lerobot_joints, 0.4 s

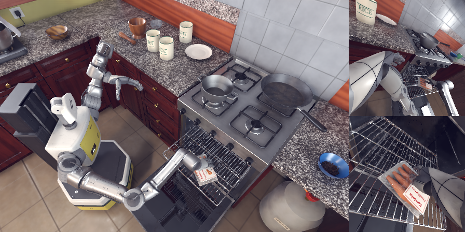R joints 73 37 -48 74 69 -80 12, 791 -153 577, -16 -11 -98, 83 53 -19, 41, tips 30 104 101, 29 157 101, 5 166 110, -18 155 107. L joints 137 93 -71 132 -82 81 -36, 393 151 949, 53 -69 -50, -73 -66 14, 104, tips 7 27 125, 25 -129 125, 7 -129 125, -11 -129 121. Torso joints 259. Camera 649 -646 1732, 0 63 -78, 100 1 0
{"right_j1.pos": 73.0, "right_j2.pos": 36.9, "right_j3.pos": -47.8, "right_j4.pos": 73.6, "right_j5.pos": 68.7, "right_j6.pos": -80.5, "right_j7.pos": 12.4, "right_grip.pos": 39, "right_thumb_x.pos": 30.4, "right_thumb_y.pos": 104.4, "right_thumb_z.pos": 100.6, "right_index_x.pos": 28.5, "right_index_y.pos": 156.8, "right_index_z.pos": 101.3, "right_middle_x.pos": 4.9, "right_middle_y.pos": 165.7, "right_middle_z.pos": 110.3, "right_ring_x.pos": -18.0, "right_ring_y.pos": 155.3, "right_ring_z.pos": 107.1, "left_j1.pos": 137.2, "left_j2.pos": 92.8, "left_j3.pos": -70.6, "left_j4.pos": 131.8, "left_j5.pos": -81.9, "left_j6.pos": 81.2, "left_j7.pos": -36.4, "left_grip.pos": 100, "left_thumb_x.pos": 6.7, "left_thumb_y.pos": 26.9, "left_thumb_z.pos": 125.4, "left_index_x.pos": 24.9, "left_index_y.pos": -128.7, "left_index_z.pos": 124.6, "left_middle_x.pos": 6.6, "left_middle_y.pos": -128.9, "left_middle_z.pos": 125.5, "left_ring_x.pos": -11.5, "left_ring_y.pos": -129.2, "left_ring_z.pos": 120.9, "t1.pos": 259.4}

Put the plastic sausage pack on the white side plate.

{"right_j1.pos": 71.9, "right_j2.pos": 38.1, "right_j3.pos": -47.2, "right_j4.pos": 76.7, "right_j5.pos": 70.0, "right_j6.pos": -81.9, "right_j7.pos": 12.2, "right_grip.pos": 37, "right_thumb_x.pos": 30.1, "right_thumb_y.pos": 104.5, "right_thumb_z.pos": 100.6, "right_index_x.pos": 29.5, "right_index_y.pos": 151.9, "right_index_z.pos": 107.6, "right_middle_x.pos": 4.9, "right_middle_y.pos": 165.7, "right_middle_z.pos": 110.3, "right_ring_x.pos": -18.1, "right_ring_y.pos": 156.4, "right_ring_z.pos": 105.6, "left_j1.pos": 137.2, "left_j2.pos": 92.7, "left_j3.pos": -70.6, "left_j4.pos": 131.7, "left_j5.pos": -82.0, "left_j6.pos": 81.3, "left_j7.pos": -36.4, "left_grip.pos": 100, "left_thumb_x.pos": 6.9, "left_thumb_y.pos": 26.5, "left_thumb_z.pos": 125.1, "left_index_x.pos": 24.9, "left_index_y.pos": -128.7, "left_index_z.pos": 124.1, "left_middle_x.pos": 6.6, "left_middle_y.pos": -128.9, "left_middle_z.pos": 125.5, "left_ring_x.pos": -11.5, "left_ring_y.pos": -129.0, "left_ring_z.pos": 121.0, "t1.pos": 259.3}
